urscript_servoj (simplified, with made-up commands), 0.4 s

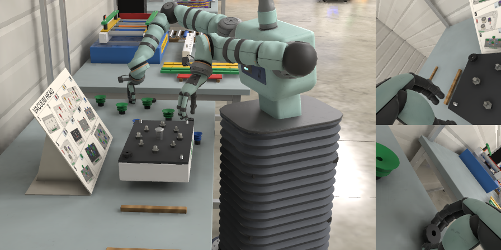R joints 91 84 -112 109 -144 97 -62, 427 -464 15, 0 0 -100, -9 -100 0, 29, tips 13 18 104, 20 60 105, 5 59 105. L joints 96 85 -73 127 109 -117 142, 471 290 219, 0 0 -100, -77 -64 0, 38, tips 13 -14 105, 20 -65 106, 5 -64 105. Torso joints 217. Base. Camera 1005 1622 750, -35 -86 -37, -93 37 0
right: servoj([1.5829, 1.4612, -1.9599, 1.9003, -2.5123, 1.6931, -1.0885])
right: rq_move(165)
right: set_thumb([0.013, 0.018, 0.104])
right: set_index([0.020, 0.060, 0.105])
right: set_middle([0.005, 0.059, 0.105])
left: servoj([1.6761, 1.4753, -1.2781, 2.2209, 1.8979, -2.0471, 2.4813])
left: rq_move(135)
left: set_thumb([0.013, -0.014, 0.105])
left: set_index([0.020, -0.065, 0.106])
left: set_middle([0.005, -0.064, 0.105])
set_torso([0.217])
set_base([0.000, 0.000, 0.0000])

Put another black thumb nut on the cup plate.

right: rq_move(184)
right: set_thumb([0.014, 0.020, 0.104])
right: set_index([0.019, 0.058, 0.105])
right: set_middle([0.005, 0.056, 0.105])
left: servoj([1.6756, 1.4745, -1.2783, 2.2197, 1.8974, -2.0469, 2.4807])
left: set_thumb([0.014, -0.014, 0.105])
set_base([0.000, 0.000, -0.0003])
